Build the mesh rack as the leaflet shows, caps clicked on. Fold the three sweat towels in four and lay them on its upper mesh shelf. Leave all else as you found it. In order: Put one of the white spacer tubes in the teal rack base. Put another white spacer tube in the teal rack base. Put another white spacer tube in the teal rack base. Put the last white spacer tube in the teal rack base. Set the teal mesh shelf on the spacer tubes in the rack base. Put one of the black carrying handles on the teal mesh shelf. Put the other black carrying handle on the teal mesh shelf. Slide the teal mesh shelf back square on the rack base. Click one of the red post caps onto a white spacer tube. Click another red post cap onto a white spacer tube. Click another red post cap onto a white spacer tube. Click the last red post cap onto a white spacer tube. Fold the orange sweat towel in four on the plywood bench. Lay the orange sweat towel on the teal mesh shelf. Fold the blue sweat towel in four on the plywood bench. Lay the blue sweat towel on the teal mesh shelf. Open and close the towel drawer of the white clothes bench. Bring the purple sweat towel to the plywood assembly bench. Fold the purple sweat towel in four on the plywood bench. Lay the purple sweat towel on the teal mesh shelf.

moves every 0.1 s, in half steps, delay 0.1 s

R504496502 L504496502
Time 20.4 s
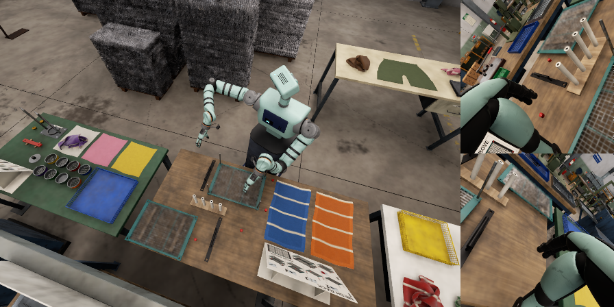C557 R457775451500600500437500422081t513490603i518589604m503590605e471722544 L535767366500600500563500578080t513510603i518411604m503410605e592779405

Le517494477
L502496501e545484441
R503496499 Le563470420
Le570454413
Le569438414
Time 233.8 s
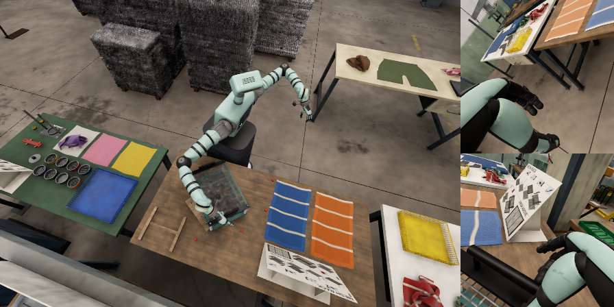C557 R503781318543588522551496414060t503489602i518588605m504535594e435747391 L649766504500600500431500572040t513487605i518434605m504435605e610722592

R498486504
R499486502
R499486502
R499484502
R499484502
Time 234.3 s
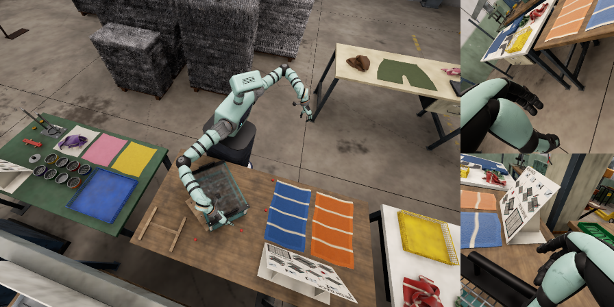C557 R503778318543588522551496414060t503489602i518588605m504535594e434745391 L649766504500600500431500572040t513487605i518434605m504435605e610722592

R498486504
R498486504
R499486502
R499484502
R499484502
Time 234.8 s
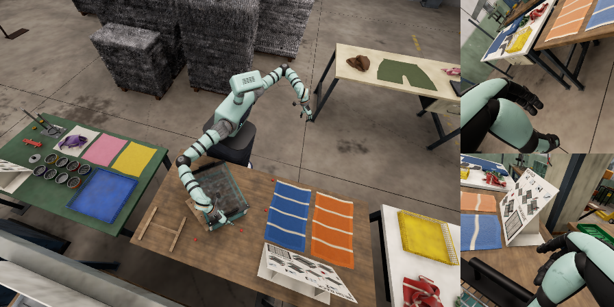C557 R503775318543588522551496414060t503489602i518588605m504535594e434744391 L649766504500600500431500572040t513487605i518434605m504435605e610722592

R499486502
R498486504
R498486504
R499486502
R499488502
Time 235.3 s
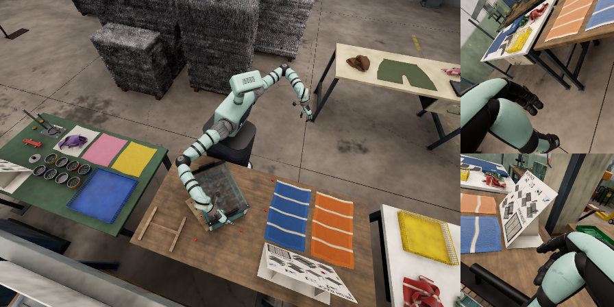C557 R503772318543588522551496414060t503489602i518588605m504535594e434743391 L649766504500600500431500572040t513487605i518434605m504435605e610722592

R499490502
R499492502
hold
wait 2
Rt501500500m500503502
Rt504500501i501502500m499515509
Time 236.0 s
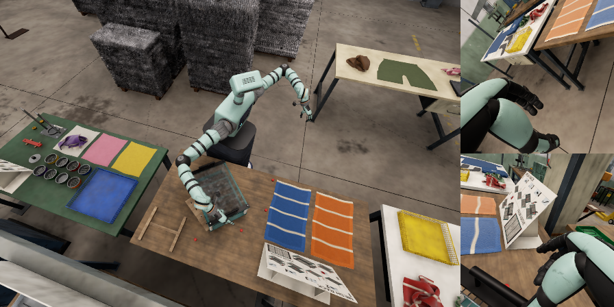C557 R503770318543588522551496414060t503489602i518588605m504535594e434742391 L649766504500600500431500572040t513487605i518434605m504435605e610722592

Rt507500501i502502499m500531512
Rt508500501i502501500m501543510
Rm502538503
Rm501525499
Rm501513498
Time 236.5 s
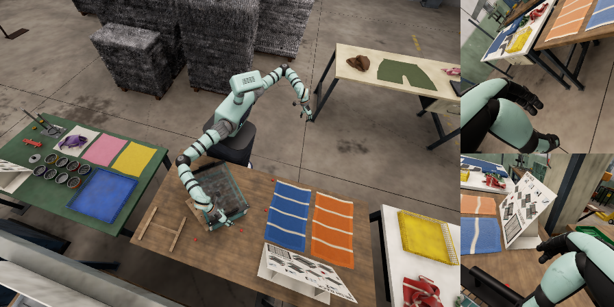C557 R503770318543588522551496414081t512489603i520589604m505581606e434742391 L649766504500600500431500572040t513487605i518434605m504435605e610722592

hold
hold
Rm500501500
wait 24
R499494502499504502500t500510501i500493501m500495500
R497490501499508502500t500515501i500487501m500489500
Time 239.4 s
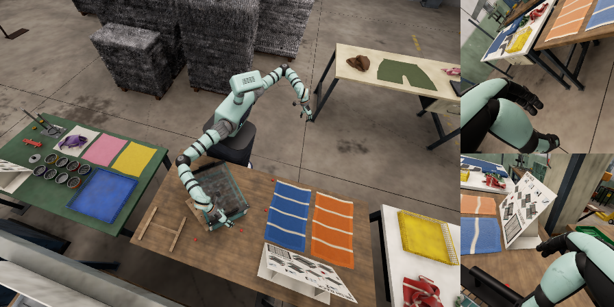C557 R503770318543588521551496414081t512490603i520589604m506590605e434742391 L649766504500600500431500572040t513487605i518434605m504435605e610722592

R498486499500514504500t500515501i500487500m500488500e494470504
R499482497501518507500t500513500i500489500m500488500e498462499
R496480498501518509500t500513500i500489500m500488500e501470498
R497480497501520509500t500513500i500488500m500488500e500482500
R497482497502522510500t500506500i500490500m500488500e503490497
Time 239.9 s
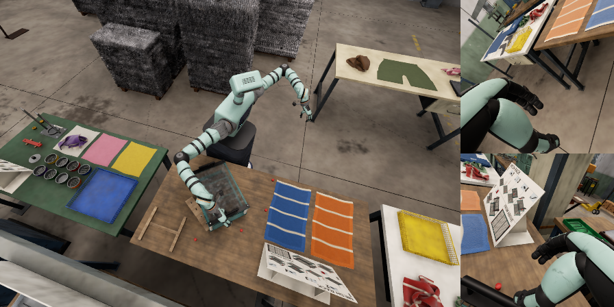C557 R502767317540590516538500407047t512511604i520569605m506572605e433735391 L649766504500600500431500572040t513487605i518434605m504435605e610722592

R491486496502522510500t500503500i500495500m500495500e503488497
R486492498501520509500t500502500i500497500m500495500e500496500
R482494501501520509500t500503500m500499500e497500503
R478498501501522509500t501511498i499494499m500494499e497510503
R478498499501522509500t500502500i500498500m500499500e500512500
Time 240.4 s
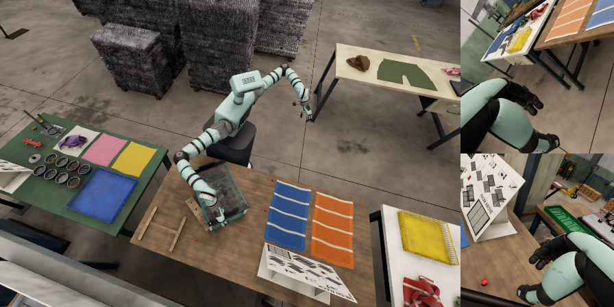C557 R499765315535593510518504402031t512518604i520561605m506562605e433733392 L649766504500600500431500572040t513487605i518434605m504435605e610722592

R478500499501522509500t500498500i500501500m500499500
R478500499502520510500
R478498499503520508500e501496498
R478500501501522509500t500499500e501506498
R478500501501522509500e500498500
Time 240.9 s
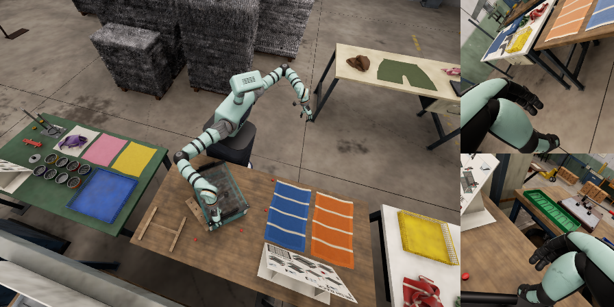C557 R493766314528596505497506400030t513518604i520561605m506561605e433734392 L649766504500600500431500572040t513487605i518434605m504435605e610722592

R478500499502520510500e503490497
R481498498502520510500e503496497
R480498500501522509500e508504492
R478500499501522509500
R478500499502520510500
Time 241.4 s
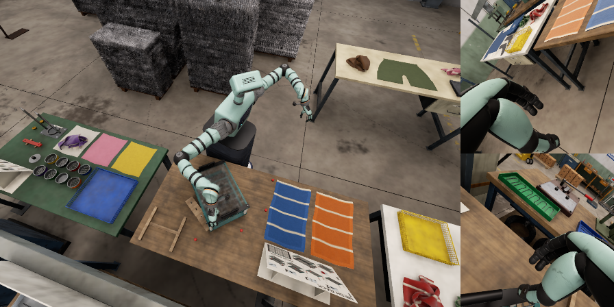C557 R487767314520598501475506403030t512518604i520561605m506561605e433734391 L649766504500600500431500572040t513487605i518434605m504435605e610722592

R480498500502520510500e508494492
R478498499501522509500e508504492
R478500499501522509500e508498492
R478500499501520509500e510484491
R479498498502520510500e509482493
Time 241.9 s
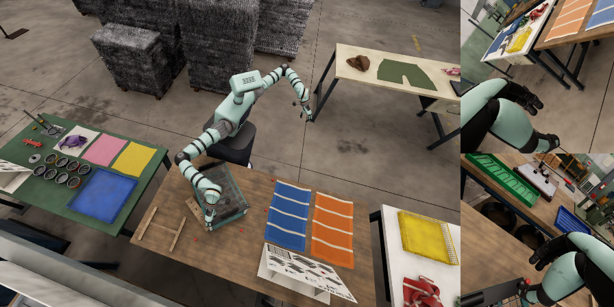C557 R481768313512599499456504410030t512518604i520561605m506561605e435733390 L649766504500600500431500572040t513487605i518434605m504435605e610722592

R480502500502522510500e510496491
R483508499501522509500e510498491
R487516501501520509500e514494488
R493526501501518507500
R497530501502514505500
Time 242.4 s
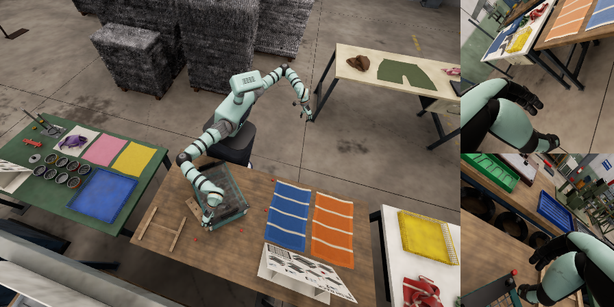C557 R476771312503600499439501421030t512518604i520561605m506561605e438730387 L649766504500600500431500572040t513487605i518434605m504435605e610722592

R499524502500510504500
R499512502499506502500
R498504504
hold
hold
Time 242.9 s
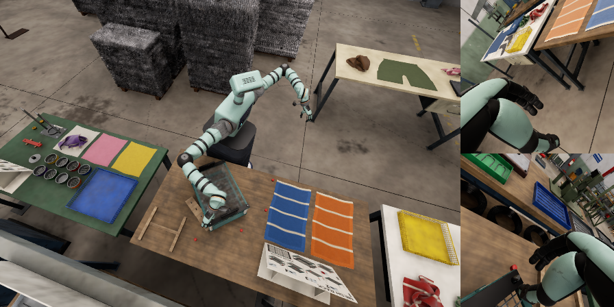C557 R476777312501600499433500426030t512518604i520561605m506561605e440729386 L649766504500600500431500572040t513487605i518434605m504435605e610721592

hold
R502500501t500502500i500497500m500498500
R504502502i500499500m500499500
R504504502t501511498i500495499m500495499
R506508502t500503500i500497500m500497500
R504512502t501508498i500495499m500496499
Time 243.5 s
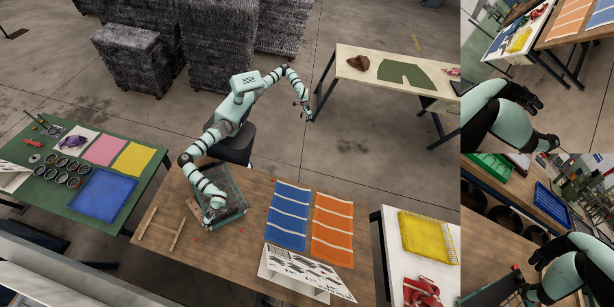C557 R477778312501600499433500425025t513521604i520559605m506559605e441728385 L649766504500600500431500572040t513487605i518434605m504435605e610722592

R502512501t500497501i500500501m500500501
R502510501t500504500i500498500m500498500
R501508503500500500500t499496502i500501501m500501501
R498504504t500497501i500501500
R498502504
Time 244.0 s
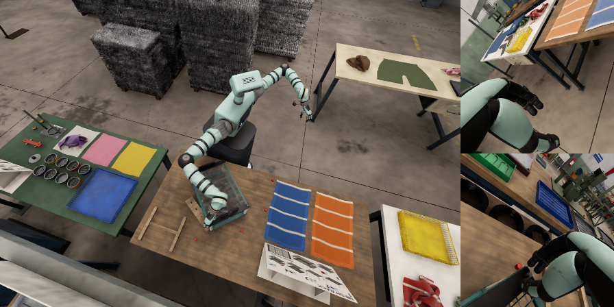C557 R478782312500600500433500425018t513525604i520555605m505555605e442728384 L649766504500600500431500572040t513487605i518434605m504435605e610721592

hold
hold
hold
Rt500506500i500495500m500495500
R499496502
Rt500506500i500495500m500494500
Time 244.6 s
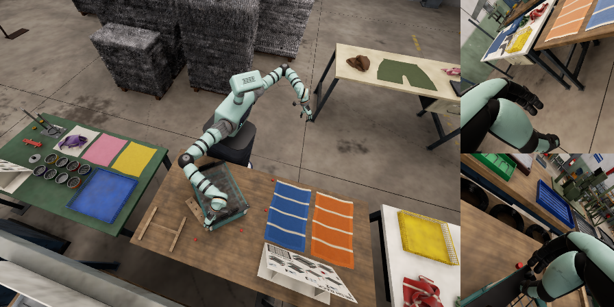C557 R478782312500600500433500425018t513524605i520555605m506554606e442728384 L649766504500600500431500572040t513487605i518434605m504435605e610721592

Rt500506500i500495500m500494500
Rt500505500i500495500m500494500
Rt500505500i500495500m500494500
Rt500506500i500494500m500494500
Rt499506500i500499500
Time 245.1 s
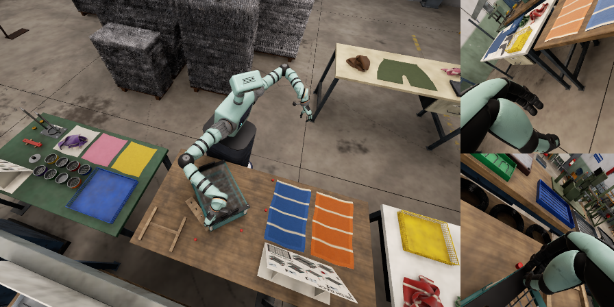C557 R478782312500600500433500425003t513532605i520548606m506546606e442728384 L649766504500600500431500572040t513487605i518434605m504435605e610721592

Rt501511496i499494498m499495497
Rt502522488i497489494m499491493
Rt503526485i497486493m499489492
Ri497488494
Rt504524486i497490495m500494496
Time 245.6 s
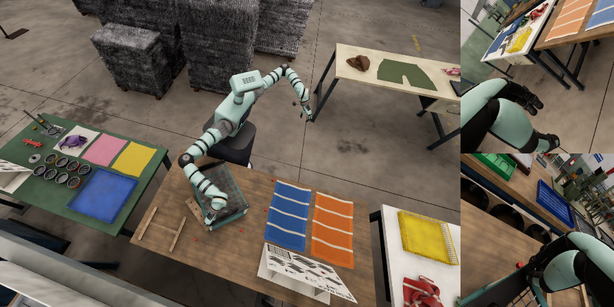C557 R478782312500600500433500425000t513540602i519540602m504537601e442728384 L649766504500600500431500572040t513487605i518434605m504435605e610722592

Rm500496498
Rt504516490m500498499
Rt504516490i498492496m500498499
R498494504t504518489i498491496
R500490504t504519488i498491495m500498500
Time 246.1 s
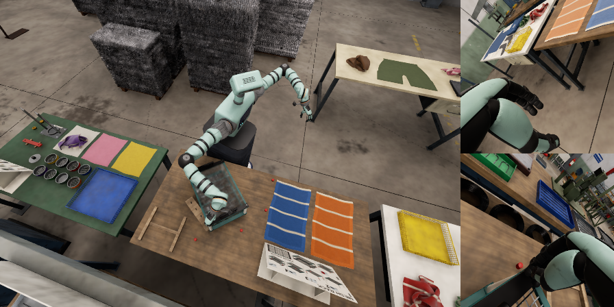C557 R478782312500600500433500425000t512545600i518540603m504533598e442728384 L649766504500600500431500572040t513487605i518434605m504435605e610721592

R498486504i499489495m500498500
R498482504t507516491i502492497m500500502
R499478502t505508495i502496499m499503503
R497478501t502500500i500500501m499505504
R496480500t500492503i500504503m500507505
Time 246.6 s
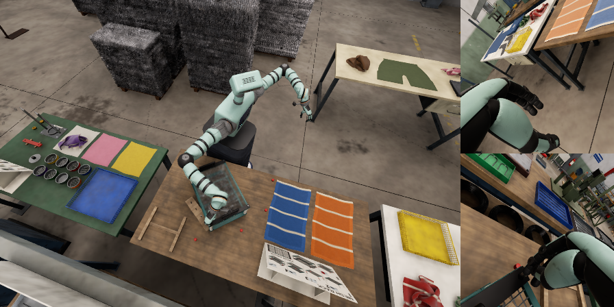C557 R478778312501600500433500425000t513547599i520540603m504535600e442728385 L649766504500600500431500572040t513487605i518434605m504435605e610721592

R496482498t500491503i501504502m500507504
R496484498t500491503
R497486501
R497490501t499493502m500506504
Ri501502501
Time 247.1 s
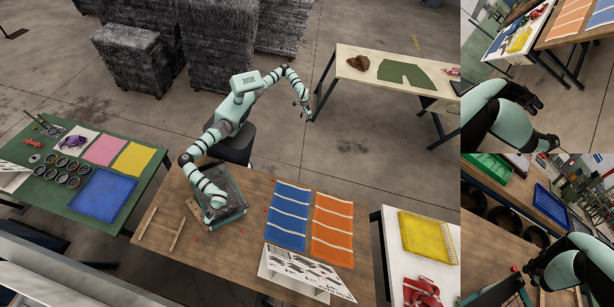C557 R477775312501600500433500425000t514544600i521543606m504535601e442728385 L649766504500600500431500572040t513487605i518434605m504435605e610721592

R499494502t498493501
hold
Ri501502500
hold
Rt497494502
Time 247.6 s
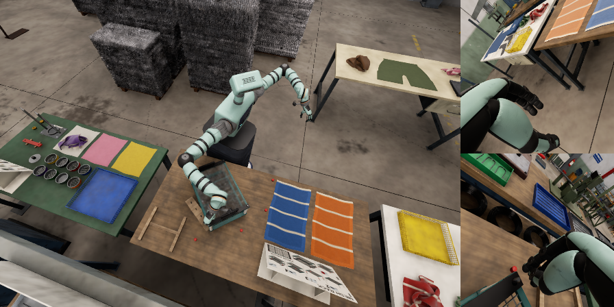C557 R477774312500600500433500425000t514542599i522544606m504534601e442728385 L649766504500600500431500572040t513487605i518434605m504435605e610721592

Rt498496500m500505503
Rt498495501i501505501m500503501
Rt496479505i501516503m499497491
Rt496465506i498530502m499494476
Rt495454502i495534498m499499467
Rt499463498i493527496m501505471
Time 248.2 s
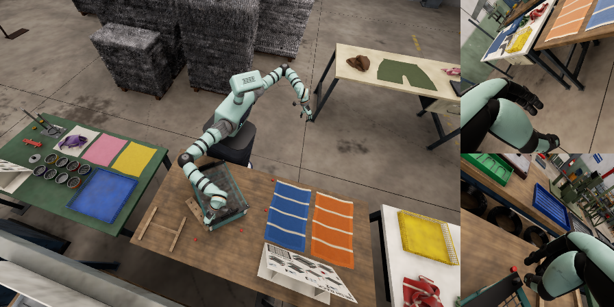C557 R477774312500600500433500425008t512526603i524561609m503532592e442728385 L649766504500600500431500572040t513487605i518434605m504435605e610721592

Rt501478497i494517496m502506485
Ri496510497m501502497
Rt501497500i496504498m501501498
hold
Rt501501501
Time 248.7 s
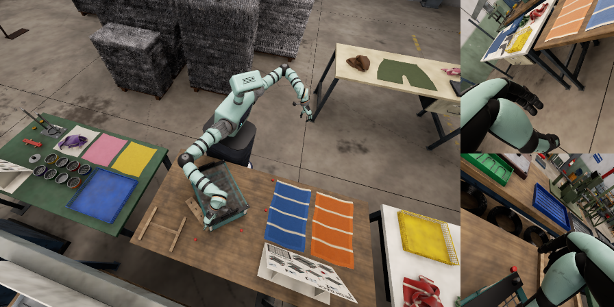C557 R477774312500600500433500425060t511489602i515589604m504536564e442728385 L649766504500600500431500572040t513487605i518434605m504435605e610721592

hold
Ri499500500
Rt501500500
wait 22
R499498502t500510502i500491502
R499500502t500515502i500485502
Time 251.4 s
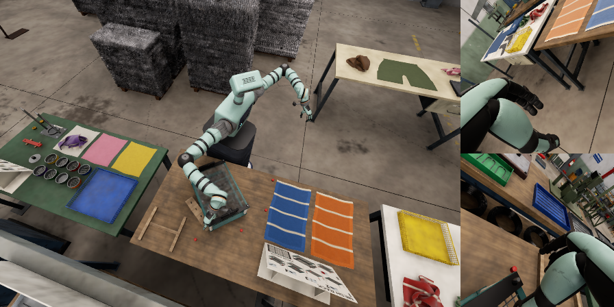C557 R477774312500600500433500425061t513490603i513589604m505537562e442728385 L649766504500600500431500572040t513487605i518434605m504435605e610721592

R498502504t500516501i500485501
R498502504t500512500i500489500
R498502504t500510500i500490500
R499504502t500512500i500489500
R499504502t500512500i500489500
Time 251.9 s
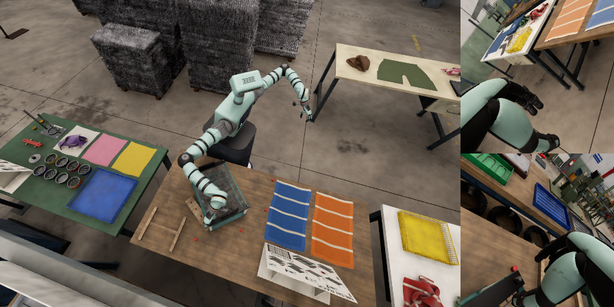C557 R477776312500600500433500425032t513508605i513570606m505537562e441728385 L649766504500600500431500572040t513487605i518434605m504435605e610721592

R500502504t500510500i500488500
R500504504t500508500i500494500
R499504502t500503500i500495500
R499502502
R499502502t500504499i501493499
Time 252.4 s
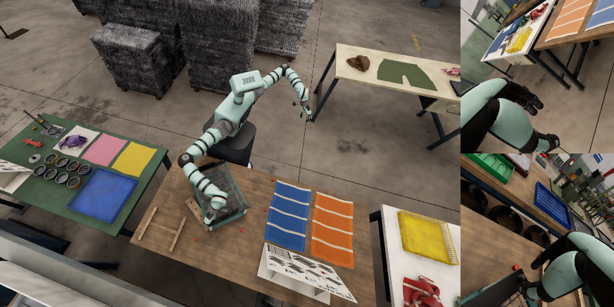C557 R477778312500600500433500425012t513522605i513556606m505537562e442728385 L649766504500600500431500572040t513487605i518434605m504435605e610721592

R498504504t500502500i500499500
R498504504
R499504502
R499504502
R499504502
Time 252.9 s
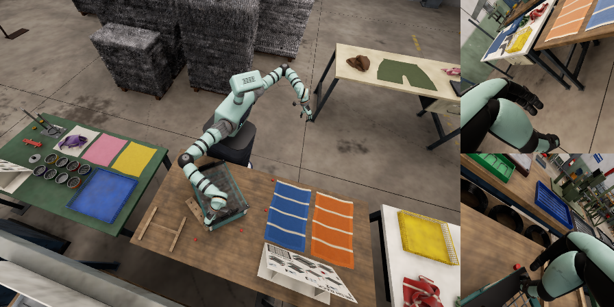C557 R477780312500600500433500425009t513524605i513554606m505537562e442728385 L649766504500600500431500572040t513487605i518434605m504435605e610721592

R499502502
R499502502
R498504504
R498502504
R499500502
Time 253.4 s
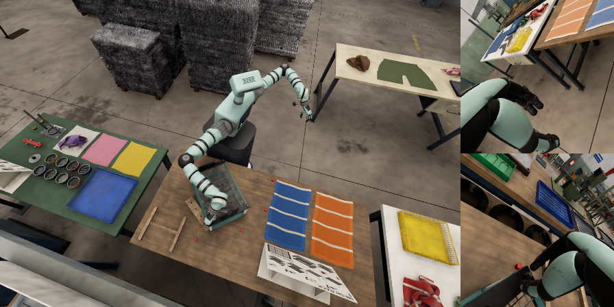C557 R477782312500600500433500425009t513524605i513554606m505537562e442729384 L649766504500600500431500572040t513487605i518434605m504435605e610721592

R499500502
hold
hold
hold
Rt499506500i500494500
hold
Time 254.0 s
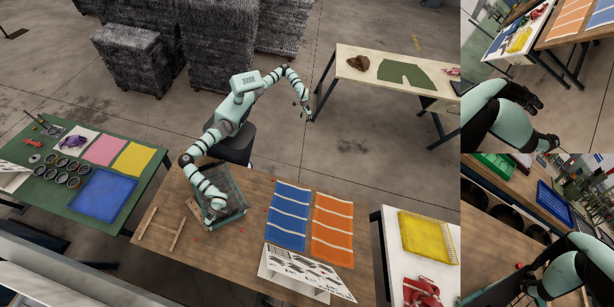C557 R477782312500600500433500425009t513524605i513554606m505537562e442729384 L649766504500600500431500572040t513487605i518434605m504435605e610721592

Rt500506500i501493500
Rt500506499i500498499
Rt500506499
Rt500505500
Rt501505498i502491498
R497498501t502516493i504480492m500500498
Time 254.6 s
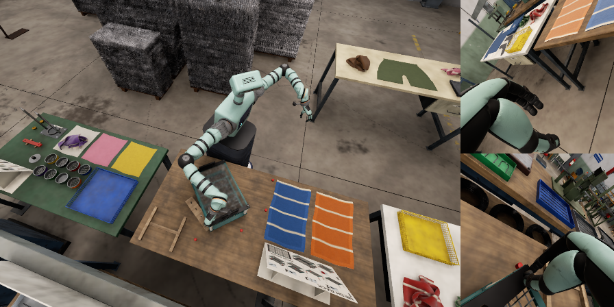C557 R477782312500600500433500425000t512532605i513550605m505537562e442729384 L649766504500600500431500572040t513487605i518434605m504435605e610721592

R497498501t504525486i506470484m500500497
Rt504529484i506470482
Rt505531482i507469480m500500497
Rt508525485i506474482m500500497
R499498502t508517490i503487491
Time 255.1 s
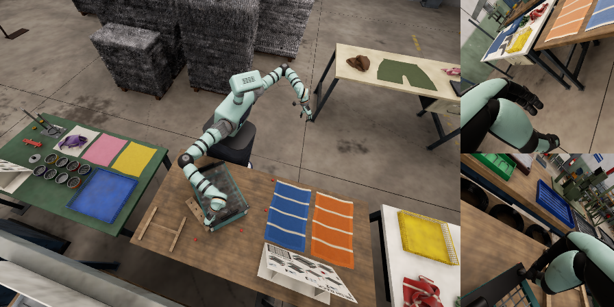C557 R477783312501600500433500425000t509546598i517530598m505537559e442729384 L649766504500600500431500572040t513487605i518434605m504435605e610722592

Rt504488507i497516510m500499504
R497496503
Rt504489506
Rt504493504i498509504
Rt503490504i498510504
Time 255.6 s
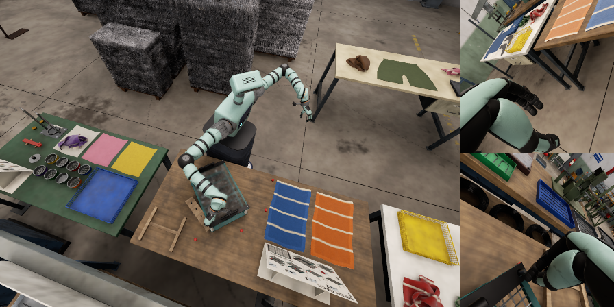C557 R477783312501600500433500425000t508544601i516534602m505537562e442729384 L649766504500600500431500572040t513487605i518434605m504435605e610721592

R499494502t505483504i498518504
R499490502t503479503i498520503
R498484504t504477502i499523503
R498480506501500498500t504477500i499524501
R497482507503500497500t502478500i499522500
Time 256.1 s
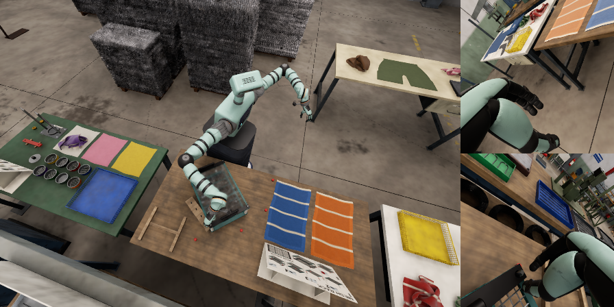C557 R477781312501600500433500425011t510523604i514556605m505537562e442729385 L649766504500600500431500572040t513487605i518434605m504435605e610721592

R499488508504502495500t502479500i499521499
R500494511504502495500
R499496513506502496500t501492500
R497496512506502496500i500503500
R498498510506502496500
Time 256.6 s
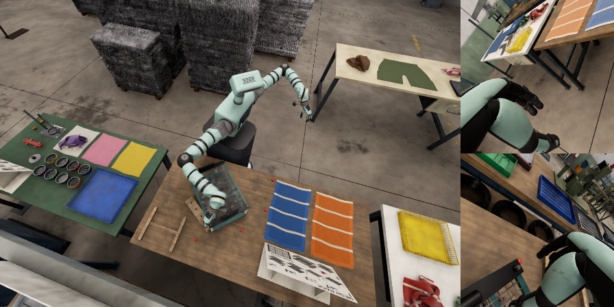C557 R477779314505600504432506427047t512499604i513580605m505537562e440729385 L649766504500600500431500572040t513487605i518434605m504435605e610721592

R498498510504502495500
R497496512505502493500
R497496512507502494500
R498496510506502496500
R498496510504502495500
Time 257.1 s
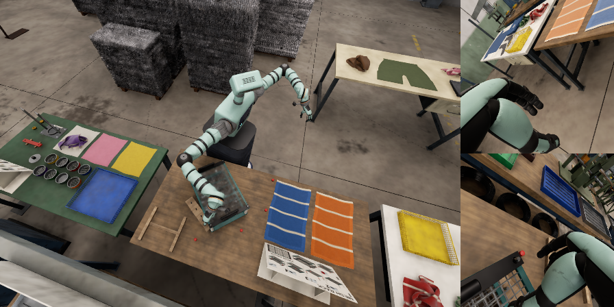C557 R477779317510599510432514428048t513498604i513581605m505537562e439730386 L649766504500600500431500572040t513487605i518434605m504435605e610721592

R497496512504502495500
R497496512506500496500
R500498511507500494500
R499502508504502495500
R499508508503502497500
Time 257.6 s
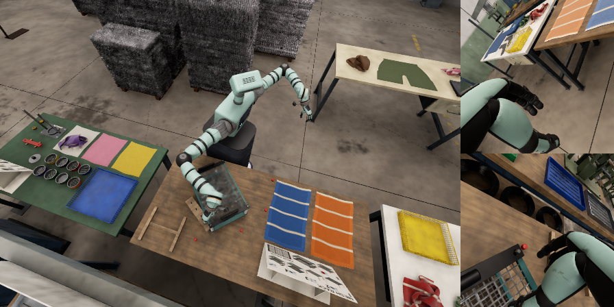C557 R477779319515598515432521430048t513498604i513581605m505537562e438731387 L649766504500600500431500572040t513487605i518434605m504435605e610721592

R498514506
R498518504501500498500
R498520504
R498518504
R499516502
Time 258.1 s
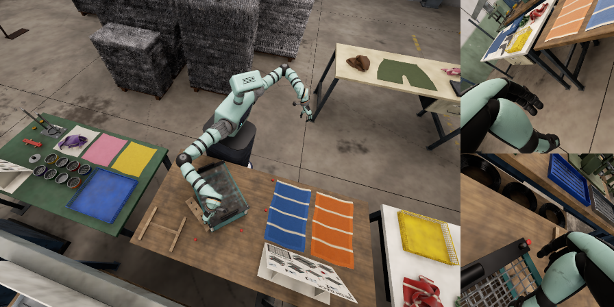C557 R477785320516597516431523431048t513498604i513581605m505537562e438732387 L649766504500600500431500572040t513487605i518434605m504435605e610722592

R499512502
R499508502
R499504502
R499500502
hold
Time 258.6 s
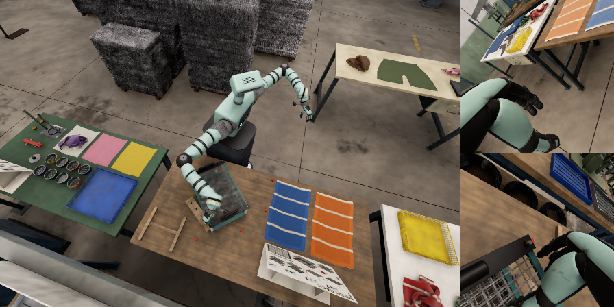C557 R477788320516597516431523431048t513498604i513581605m505537562e438733387 L649766504500600500431500572040t513487605i518434605m504435605e610722592

hold
R503496503
R507496503500498500500
R515496504500496500500
R522496505500494500500
R524496506500494500500
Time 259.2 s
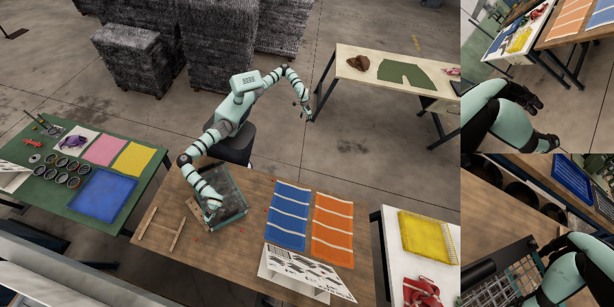C557 R479788320516597516432523430048t513498604i513581605m505537562e439733387 L649766504500600500431500572040t513487605i518434605m504435605e610722592

R527496507500494500500i501497501
R532496507500492500500i502493502
R534496506501492498500i504489504
R536494507499492497500i505484505
R536494507499490497500i506481505
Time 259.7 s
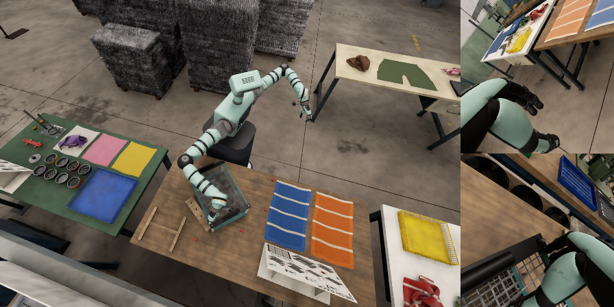C557 R484788321514597517436522426054t513498605i509592601m505537562e442730384 L648766504500600500431500573040t513487605i518434605m504435605e610722592

R538496508501490498500i507477506
R537496510501490498500i507475506
R536496511501490498500i506474505
R536496513501490498500i504473504
R531496513501490498500i504472504
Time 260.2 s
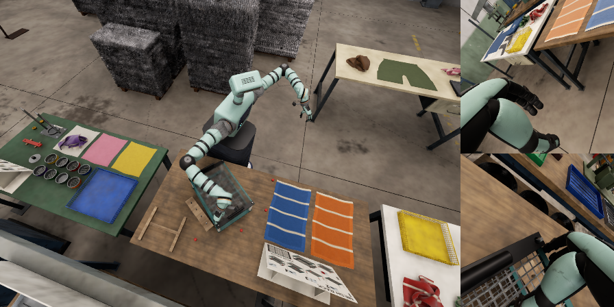C557 R492788321513598518441522422052t513498605i513590603m505537562e445728382 L649766504500600500431500572040t513487605i518434605m504435605e610722592

R526496511501492498500i502473503
R521496511i502472502
R515496511501496498500i502473501
R511496509i502473501
Ri501475500
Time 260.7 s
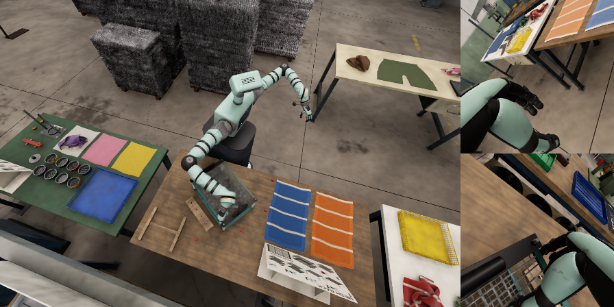C557 R497788322511598518445522419049t513498604i514582605m505537562e448726381 L649766504500600500431500572040t513487605i518434605m504435605e610722592

hold
Ri500480500
Ri500482500
Ri500484500
Ri500487500
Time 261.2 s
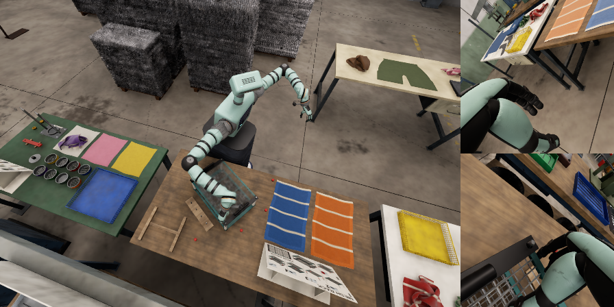C557 R498789322512598518446522419045t513498604i515574606m505537562e448726381 L649766504500600500431500572040t513487605i518434605m504435605e610721592

Ri499489500
R501494507i499492500
Ri498494500
Ri498496500
Ri498497500
Ri499499500
